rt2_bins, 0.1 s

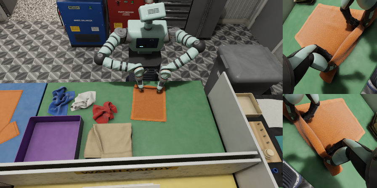R 451 -62 825, -41 5 -91, 91 9 -41, 6, tips 13 31 104, 18 50 105, 3 50 104. L 468 83 824, -41 4 -91, -87 29 41, 10, tips 13 -28 104, 18 -51 105, 3 -51 105. Base. Camera 1321 -165 1953, -58 7 -81, 6 100 5

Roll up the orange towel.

0 129 128 128 127 124 128 203 128 128 128 128 128 128 128 128 128 129 128 128 126 123 128 199 128 128 128 128 129 128 128 129 128 128 128 128
